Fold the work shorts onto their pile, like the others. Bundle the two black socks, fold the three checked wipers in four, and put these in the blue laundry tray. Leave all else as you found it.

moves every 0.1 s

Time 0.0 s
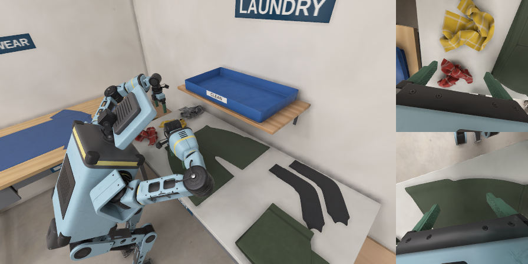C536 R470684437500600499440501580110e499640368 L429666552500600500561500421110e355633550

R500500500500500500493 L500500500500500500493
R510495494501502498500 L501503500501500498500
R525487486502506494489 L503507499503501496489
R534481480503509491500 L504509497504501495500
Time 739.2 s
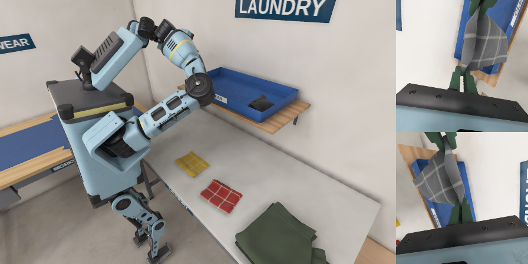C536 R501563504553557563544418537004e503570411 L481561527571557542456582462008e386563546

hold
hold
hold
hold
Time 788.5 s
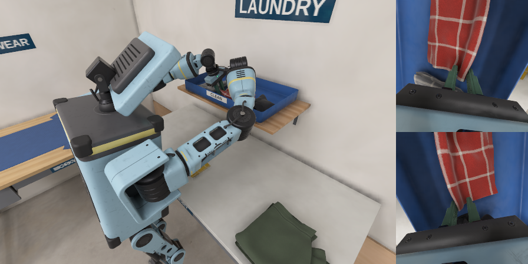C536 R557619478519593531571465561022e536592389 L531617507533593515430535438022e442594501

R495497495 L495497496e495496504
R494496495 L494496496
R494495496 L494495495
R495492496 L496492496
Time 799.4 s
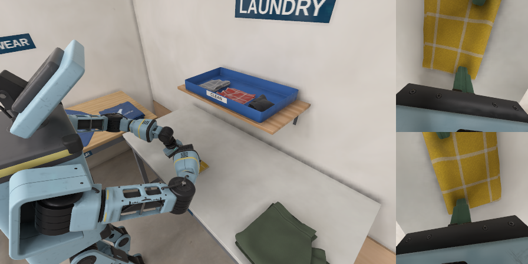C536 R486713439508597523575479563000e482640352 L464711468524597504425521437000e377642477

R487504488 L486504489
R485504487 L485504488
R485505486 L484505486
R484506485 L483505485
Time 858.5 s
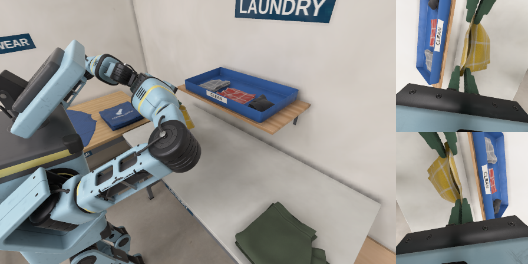C536 R481597438542567562551426544003e489568335 L462595459568566533449574456011e362565485

R501462501503500496500e493485498 L503462502503500497500
R501459502504500496500 L503459501504500496500
R501461502503500497500 L502460501503500496500
R502459501503500497500 L502460502503500496500
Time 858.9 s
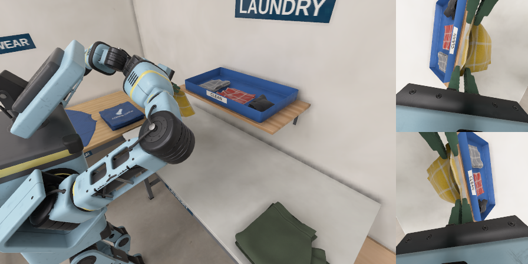C536 R481580439546562564548422541003e486562335 L463578460571561536453579459011e361559482

R501459501504500496500 L502460502503500496500
R501463501504500496500 L502463502503500497500e500485489
R501477501 L501476501502500498500
hold
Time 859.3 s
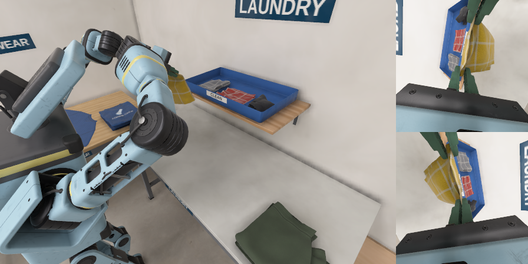C536 R482565439548557567544418537003e483557335 L464563460573556538457582463011e361554479

hold
hold
hold
hold
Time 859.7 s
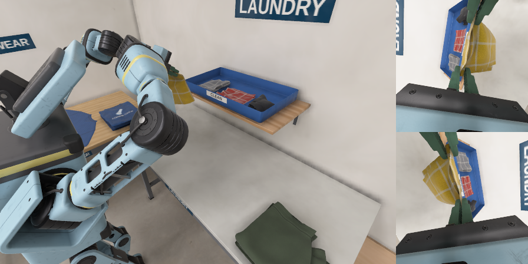C536 R482565439548557567544418537003e483557335 L464563461574556538457582463011e361554479

hold
hold
hold
hold
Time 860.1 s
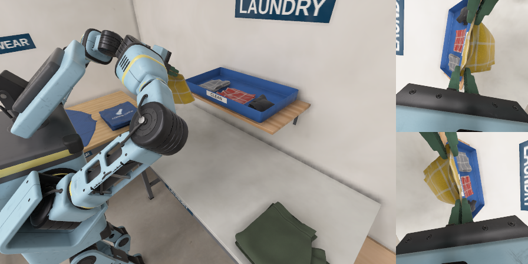C536 R482565439548557567544418537003e483557335 L464563461574556538457582463011e361554479

hold
hold
hold
hold
hold
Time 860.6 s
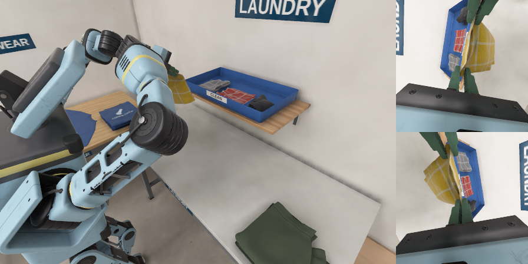C536 R482565439548557567544418537003e483557335 L464563461574556538457582463011e361554479

hold
hold
hold
B506498500
B518495500
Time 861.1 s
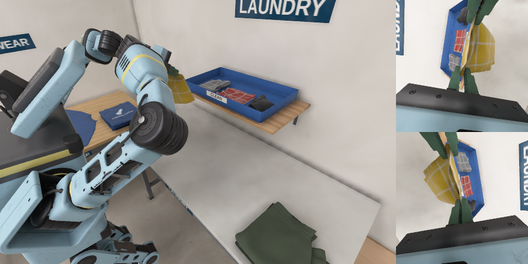C536 R482564439549556567544418537003e484557335 L464563461574555538458583463011e361554479

B531492501
B543490501
B552487501
B557486500
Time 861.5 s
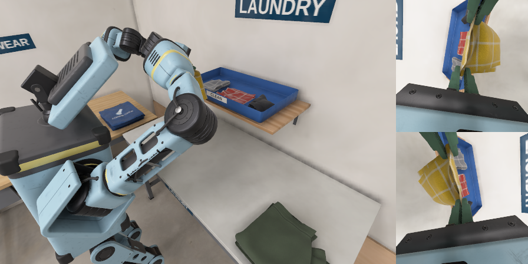C536 R502565449548557567544418538003e500557343 L483563471573556538457582462011e377554487

B559485501
B557485501
B553486501
B546489500
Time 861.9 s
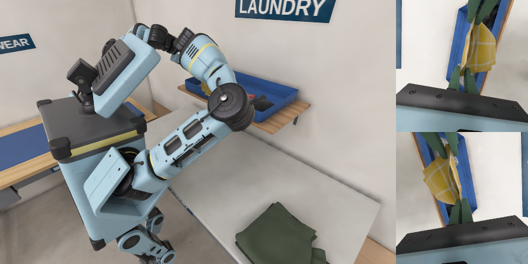C536 R525565460548557567544419538003e523557355 L507563482573556539457582462011e400554498

B536491500
B524494500
B510497501
hold
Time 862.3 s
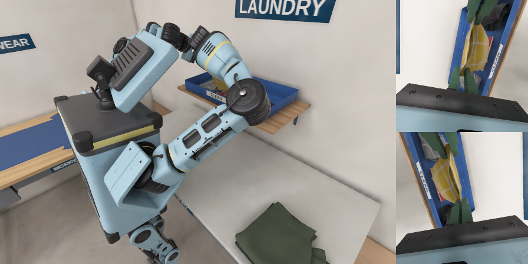C536 R534565465548557567544419538003e534557360 L515564486573556539457582462011e411554503

hold
hold
hold
hold
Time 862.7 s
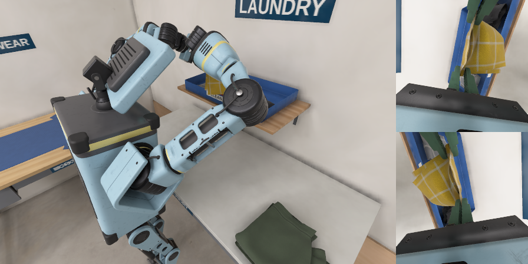C536 R532565464548557567544418538003e534557360 L514563485573556539457582462011e410554503

L501500500
hold
hold
hold
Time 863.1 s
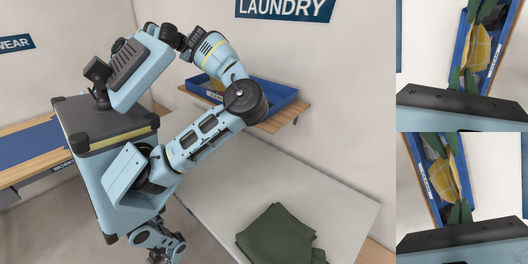C536 R532564464548557567544418538003e534557360 L513563485573556539458582462011e411554503

hold
hold
hold
L499499499
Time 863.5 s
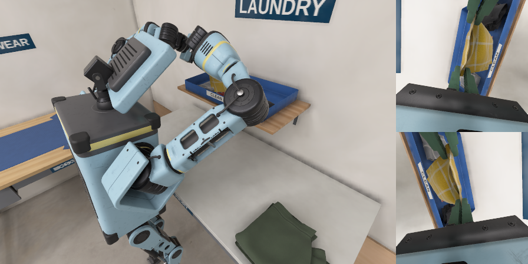C536 R532565464548557567544418538003e534557360 L514563485573556539457582462011e411554503

hold
hold
R500500500
hold
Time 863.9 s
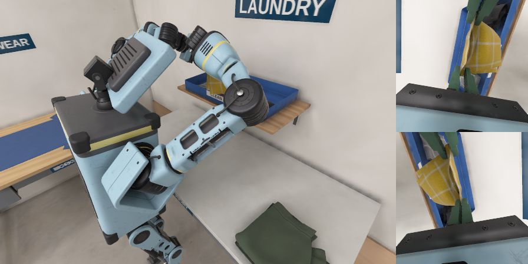C536 R532565464548557567544418538003e534557360 L514563485573556539457582462011e411554503

hold
hold
hold
hold
